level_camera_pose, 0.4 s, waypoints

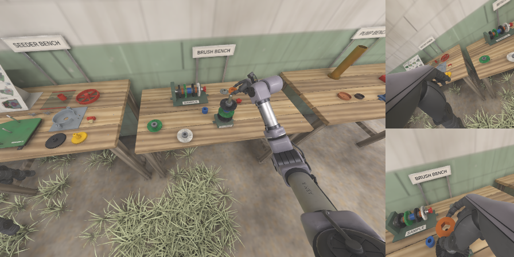R 243 487 613, -64 73 24, 43 8 90, 26, tips 15 18 124, 23 74 125, 5 45 63, -12 43 56, -28 40 51. L -383 320 34, 0 100 0, 46 0 -89, 96, tips 15 12 123, 26 -105 124, 5 -106 125, -16 -106 122, -40 -102 103. Base. Head -27 55. Camera 781, 0 82 57, 100 0 0
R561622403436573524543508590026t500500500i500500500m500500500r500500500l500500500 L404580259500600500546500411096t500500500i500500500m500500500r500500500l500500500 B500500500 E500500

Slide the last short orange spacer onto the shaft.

R561629404436573521541509591011t504524495i498478494m500499501r500499500l500499501
